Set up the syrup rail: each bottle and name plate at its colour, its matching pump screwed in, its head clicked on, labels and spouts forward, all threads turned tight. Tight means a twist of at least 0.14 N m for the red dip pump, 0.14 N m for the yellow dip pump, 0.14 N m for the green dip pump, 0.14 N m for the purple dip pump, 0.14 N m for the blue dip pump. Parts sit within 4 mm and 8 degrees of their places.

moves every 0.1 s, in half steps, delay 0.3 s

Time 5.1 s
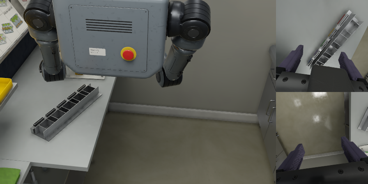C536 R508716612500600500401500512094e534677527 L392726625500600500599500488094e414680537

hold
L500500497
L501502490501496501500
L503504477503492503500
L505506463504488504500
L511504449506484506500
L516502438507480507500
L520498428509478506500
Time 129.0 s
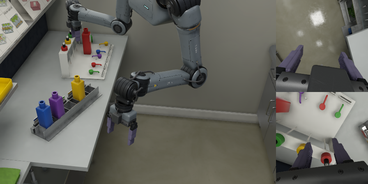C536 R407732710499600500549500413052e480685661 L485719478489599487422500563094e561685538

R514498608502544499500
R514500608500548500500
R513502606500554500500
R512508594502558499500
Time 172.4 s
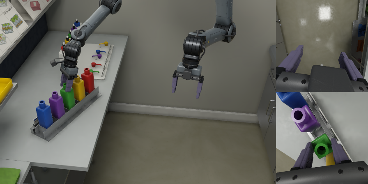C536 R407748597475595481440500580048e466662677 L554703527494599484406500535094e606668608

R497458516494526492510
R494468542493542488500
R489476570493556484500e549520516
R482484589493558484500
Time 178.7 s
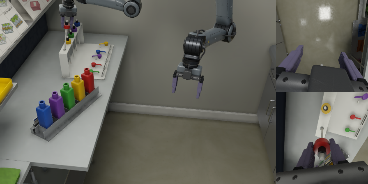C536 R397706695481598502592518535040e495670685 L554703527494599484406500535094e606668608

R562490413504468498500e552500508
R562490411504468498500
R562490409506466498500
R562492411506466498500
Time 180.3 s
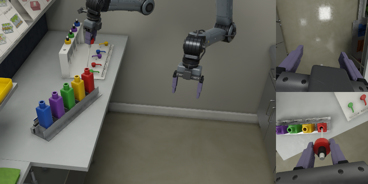C536 R439699635481598501541507591040e511670693 L554703527494599484406500535094e606668608

hold
R494524496500500498500
R486550493500500494500
R474570497499500488500
R468582501497500482500
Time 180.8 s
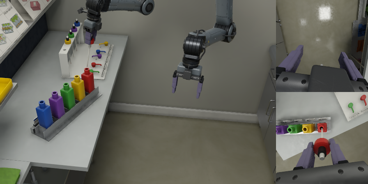C536 R439700635481598501540506591040e511670693 L554703527494599484406500535094e606668608

R472590501495500482500
R476590501493500484500
R484584501494500492500
R494572496494500498500
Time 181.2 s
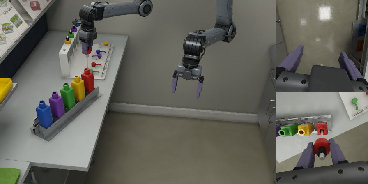C536 R434716634492600500541503591040e508670689 L554703527494598484406500535094e607668608

R498558498
R498544496
R496532496
R498526496
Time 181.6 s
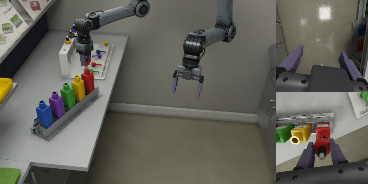C536 R431734634499600496541504591040e504671687 L554703527494599484406500535094e607668608

R500520498500500500500
R500516500502500500500
R500512502504500498500
R502510502504500498500
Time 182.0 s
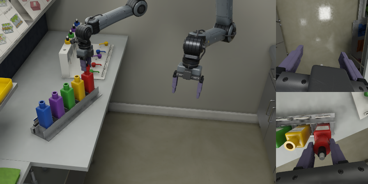C536 R431741634499600497541503591040e501671689 L554703527494599484406500535094e606668608

hold
R500504500502500500500
hold
hold
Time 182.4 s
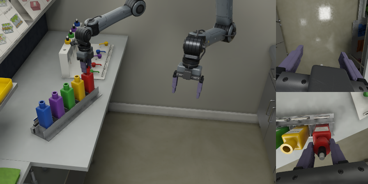C536 R431743635500600500541500591040e499671690 L554703527494599484406500535094e606668608

R502504502500528500500
R502504502500558500500
R502504500500582500500
R500504500500596500500
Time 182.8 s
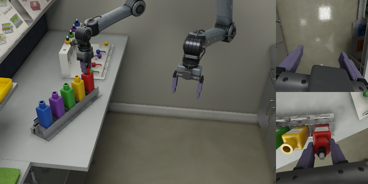C536 R431743635500600500543500590040e498671690 L554703527494599484406500535094e606668608

R500504500500600500500
R502504500500602500500
R502504500500604500500
R502504500500604500500
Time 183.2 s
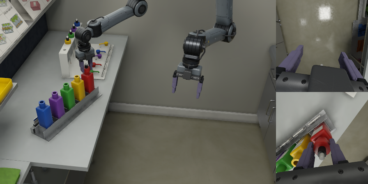C536 R431743635500600500589500546040e501671689 L554703527494599484406500535094e606668608

R500504500498602500500
R500504500498602500500
R502504498500604500500
R502504498500604500500e502498466
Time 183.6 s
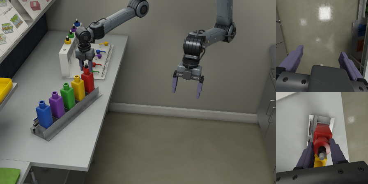C536 R431743635500600501596500471040e503671686 L554703527494599484406500535094e606668608

R500504500500602500500
R500504498500602500500
R500504500498604500500
R500504500498604500500
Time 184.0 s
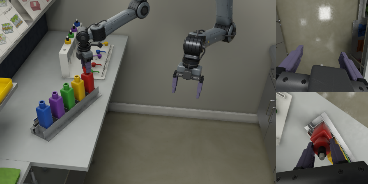C536 R431744635500600500548501412040e504670681 L554703527494599484406500535094e606668608

R500504498500602500500
R502504498500602500500e504490456
R502504498498602502500e507494476
R502504500498602502500e508498492
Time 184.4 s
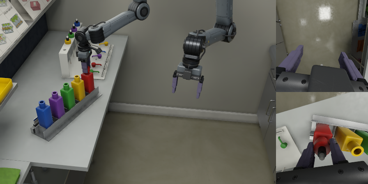C536 R431744635500600501473501404040e504669672 L554703527494599484406500535094e607668608

R500504500498604500500e506500498
R500504500498600500500e506500500
R500504500498580502500e506500500
R500504500500554502500
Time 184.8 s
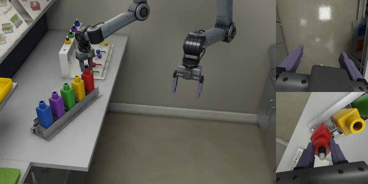C536 R431744635500600501414501450040e504668667 L554703527494599484406500535094e607669608

R500504500500530502500
hold
hold
hold
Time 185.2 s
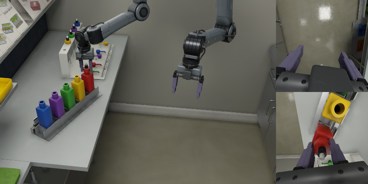C536 R431744635501600501400501500040e503668667 L554703527494599484406500535094e606669608

R500504500500500500513
hold
hold
hold
hold
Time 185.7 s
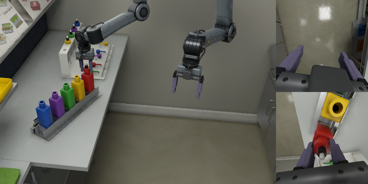C536 R431744635500600501400500502040e503668666 L554703527494599484406500535094e606669608

hold
R500498500498486502500
R500498500498458502500
R500500502500432500500
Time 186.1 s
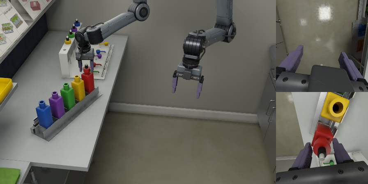C536 R431744635500600501400500502053e504668666 L554703527494599484406500535094e606669608

R500502502500412500500
R500500500500402500500
R502500500500400500500
R500500500500400500500
